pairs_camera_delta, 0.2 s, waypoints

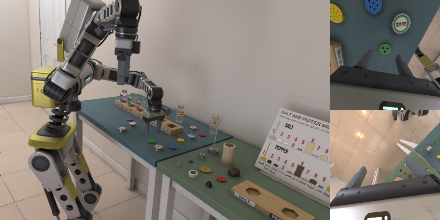R -130 -105 919, -10 94 31, 0 -32 95, 110. L -64 115 1502, -10 94 32, -76 14 -64, 64. Base. Camera 644, 10 -94 -32

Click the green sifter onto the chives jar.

L: position x=+0 y=+2 z=+1 rotation rx=-0.1 ry=+0.1 rz=+0.0
